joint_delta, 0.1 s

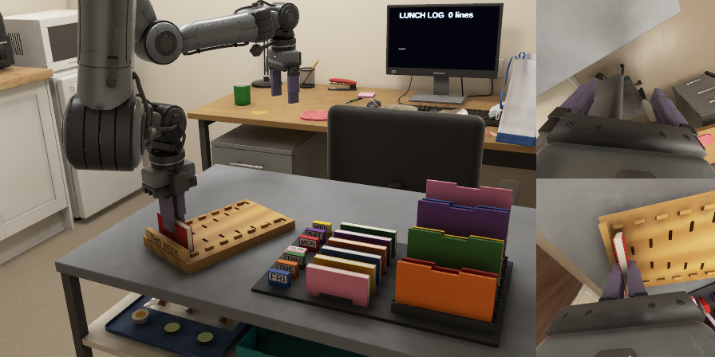R joints -13 17 -70 102 41 -80 105, 125 -12 915, 0 0 -100, 96 27 0, 13. L joints 23 4 11 75 0 -99 -11, 555 350 1048, 0 0 -100, 0 100 0, 94. Torso joints 689. Base. Camera -128 -1056 1410, 38 85 -36, 91 -42 -4

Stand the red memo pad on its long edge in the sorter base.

R496497507495495504498512
